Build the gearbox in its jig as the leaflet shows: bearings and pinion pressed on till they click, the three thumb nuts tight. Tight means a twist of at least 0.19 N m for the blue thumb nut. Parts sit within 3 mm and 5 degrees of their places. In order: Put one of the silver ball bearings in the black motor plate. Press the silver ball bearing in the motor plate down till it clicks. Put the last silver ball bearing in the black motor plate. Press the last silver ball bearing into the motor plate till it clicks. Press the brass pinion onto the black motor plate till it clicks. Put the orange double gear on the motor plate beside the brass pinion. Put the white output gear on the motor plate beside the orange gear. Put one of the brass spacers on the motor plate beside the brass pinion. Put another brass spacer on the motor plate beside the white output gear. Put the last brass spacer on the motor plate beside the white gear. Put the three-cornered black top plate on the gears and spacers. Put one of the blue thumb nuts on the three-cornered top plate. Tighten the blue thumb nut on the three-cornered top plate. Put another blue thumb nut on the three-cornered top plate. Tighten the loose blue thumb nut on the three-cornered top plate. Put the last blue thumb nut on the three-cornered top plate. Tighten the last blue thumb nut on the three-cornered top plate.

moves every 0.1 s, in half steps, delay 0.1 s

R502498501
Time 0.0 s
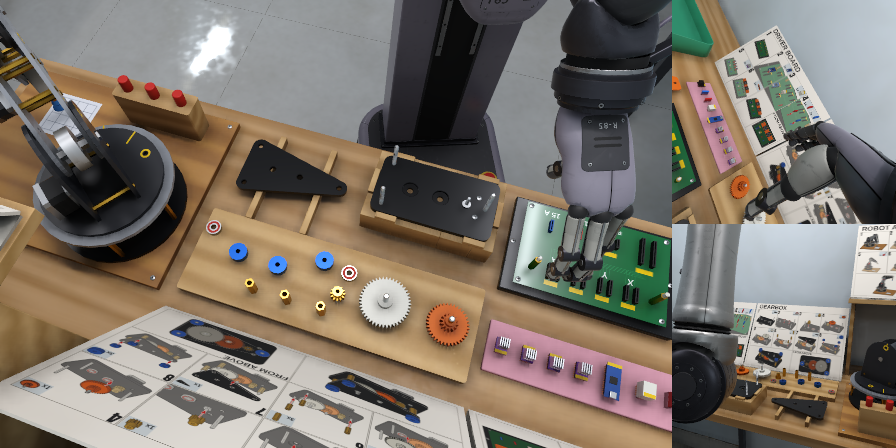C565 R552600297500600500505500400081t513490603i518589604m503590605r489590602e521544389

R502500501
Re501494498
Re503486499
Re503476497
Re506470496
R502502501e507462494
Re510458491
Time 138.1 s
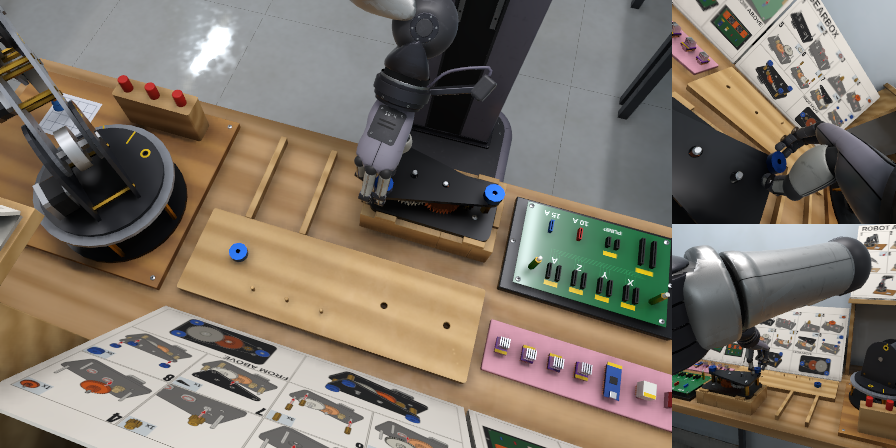C565 R515641329500600497454498411033t512517604i520562605m505563606r492535552e470567394

Rm500500499
hold
Rr500500501
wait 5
R484502498503500499500
R467504495504500500500e484510517
R470502490504500500500e488508512
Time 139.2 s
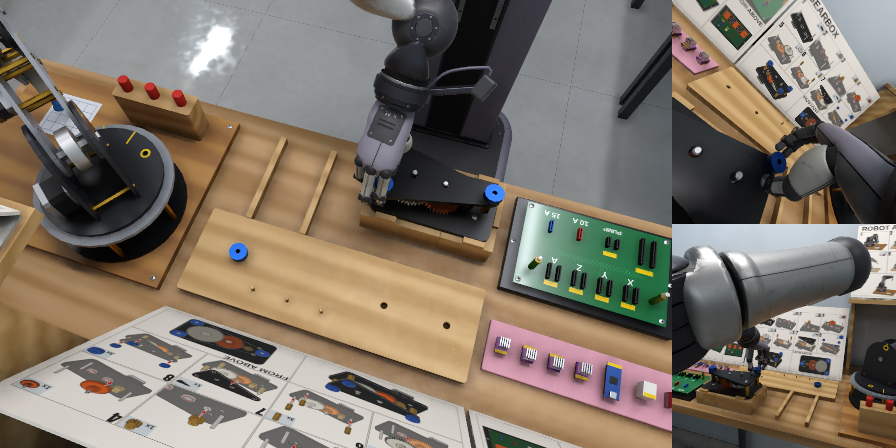C565 R514641329500600498454498411034t513516604i520562605m505563605r492534555e469568395

R486502486504500500500
R508500486
R524500488
R530500486
R528498479t502502500
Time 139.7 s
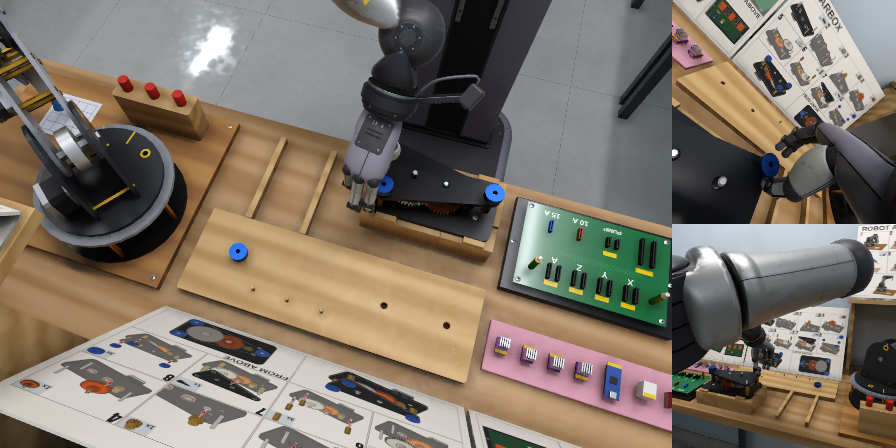C565 R512641327500600500454500411036t510514604i520562605m505563605r492534555e470568393

R520498472
R510498465t504505500
R497498466t505507500
R483498469t504510500
R472498480t501511499
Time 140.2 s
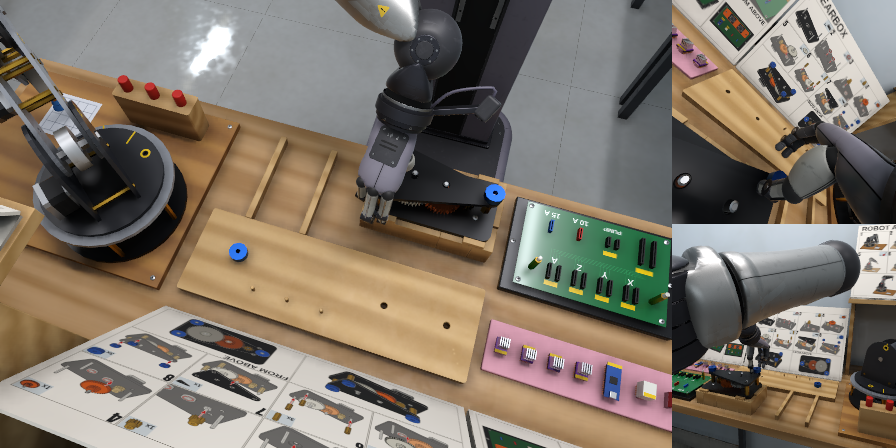C565 R515641322500600501454501411040t515510605i520562605m505563605r492534555e473568390

R466500493t498510499
R466498508
R470500520t494504499
R481500531t493500500
R494500536t493496500
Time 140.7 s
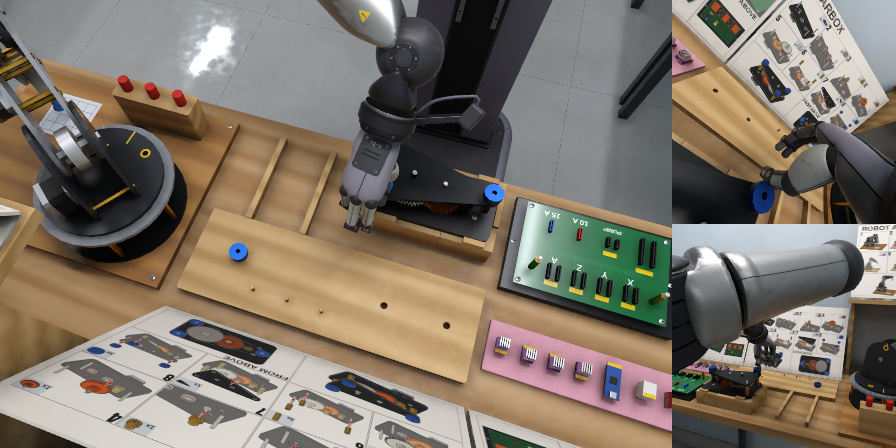C565 R509641321500600500454500411025t516525603i520563605m505563605r492534555e470568393

R507500535t494493501
R519500532t496490501e492508508
R530500521t498488502e502506496
R537500509t501488501
R536500496t503490501
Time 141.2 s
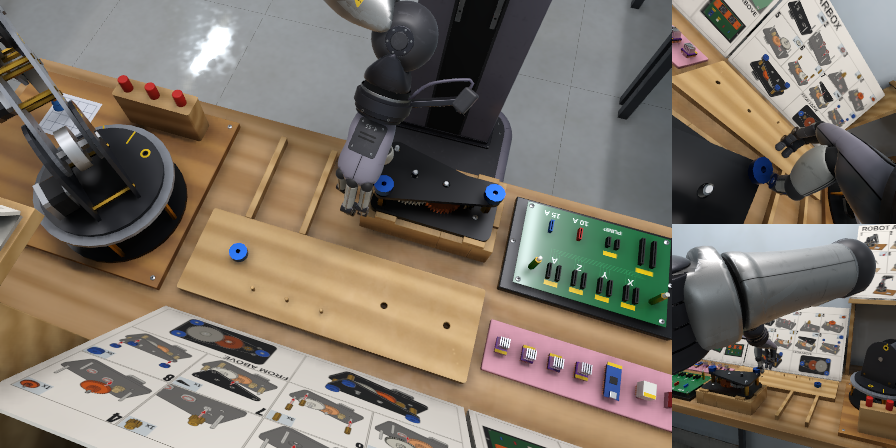C565 R510641327500600500454500411031t507519604i520562605m505563605r492534555e469568394

R533500483t506494501
R522498474t507498501
R509498469t506501500
R495498470t504504500
R483498473t502506500
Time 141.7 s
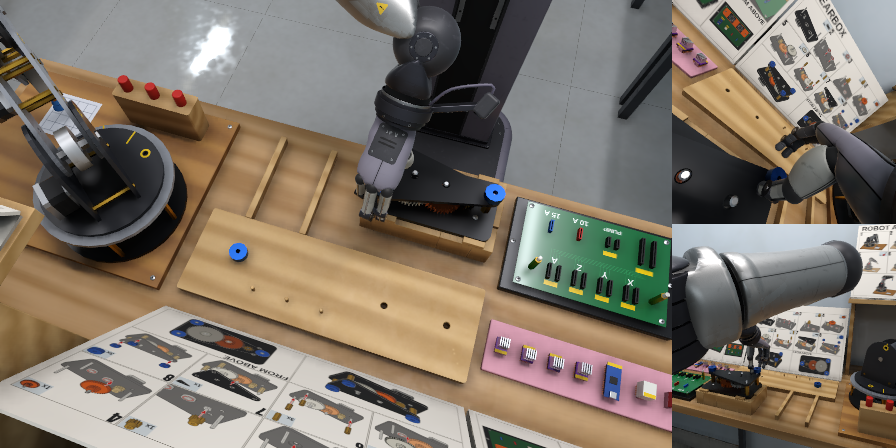C565 R515641323500600501454501411042t514508605i520563605m505563605r492534555e473568390

R475498483t500509500
R468500493t498510500
R467500506t496511499
R468500519t493509499
R476502531t491505499
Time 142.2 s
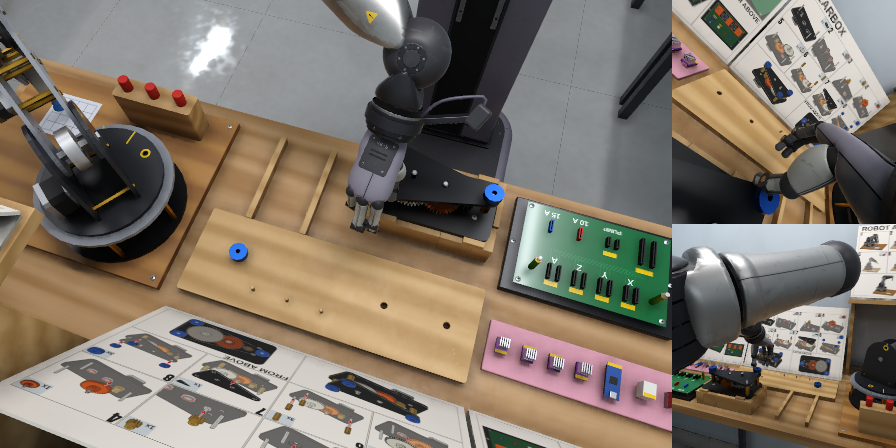C565 R511641320500600500454500411031t521519604i520563605m505563605r492534555e471568392

R489502537t490500500
R506502537t491495501
R519502532t493492501
R529500523t497489501
R537500511t500489501e510504487
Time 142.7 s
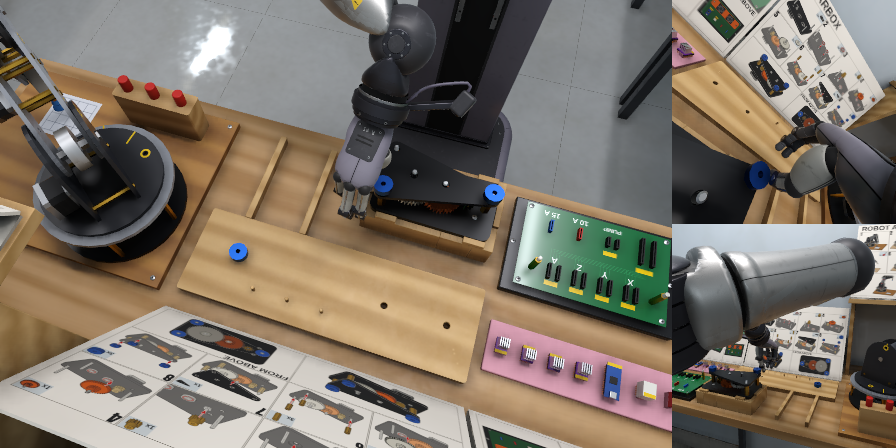C565 R509641326500600500454500411027t507524603i520563605m505563605r492534555e469568395

R538500498t503490501e515506480
R534500486t505492501
R523500475t508496501
R511498468t509500501
R496498468t508504501
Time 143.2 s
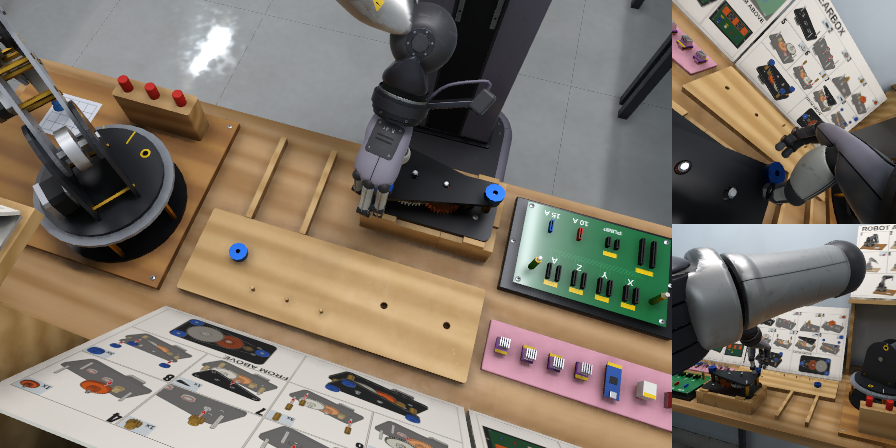C565 R515641325500600501454501411042t508508604i520563605m505563605r492534555e473569391

R484498472t506507500
R474498480t504510500
R467500491t500512500
R467500506t497511499
R470500520t495509499
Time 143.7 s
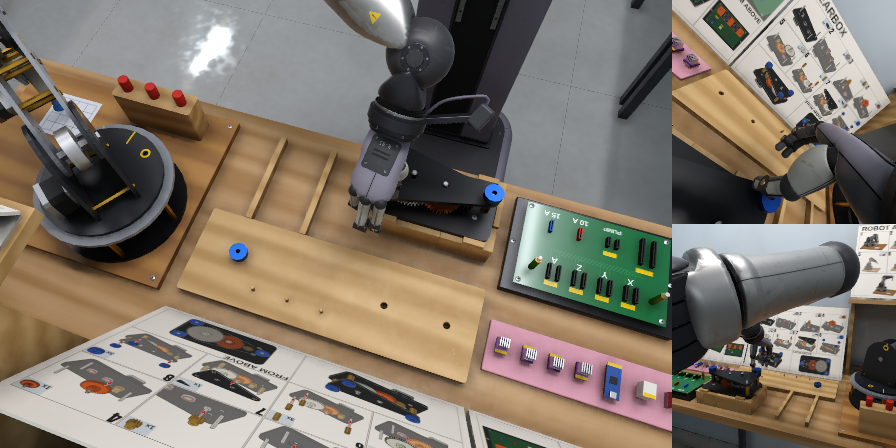C565 R512641320500600500454500411036t521514605i520563605m505563605r492534555e472569391

R479500530t493505499
R491502537t491500500
R506502537t490495501
R519502534t492491501
R529502523t495488502
